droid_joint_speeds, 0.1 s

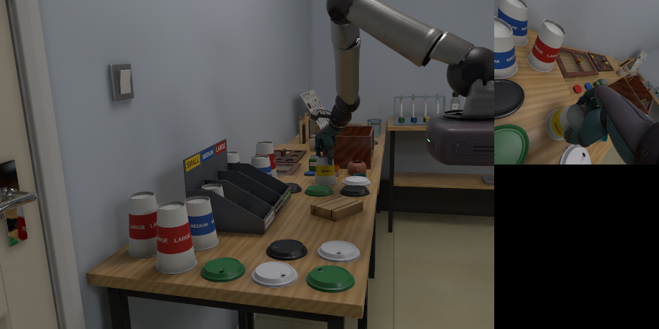R joints 9 59 -40 105 -52 -22 84, 463 -351 84, 1 0 -100, 65 -76 0, 35, tips 15 12 125, 15 80 126, 6 44 68, -10 41 61, -21 40 55. Torso joints 762. Base. Camera 229 1168 427, 31 -92 -22, -95 -31 -5

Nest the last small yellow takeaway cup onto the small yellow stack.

[0.05, -0.24, 0.07, 0.05, -0.26, 0.14, 0.09, 0.79, -0.003, -0.020, 0.004, -0.002, 0.014, 0.002, 0.000, 0.000, 0.000, 0.000, 0.000, 0.000, 0.000, 0.000, 0.000, 0.000, 0.000, 0.000, 0.00]
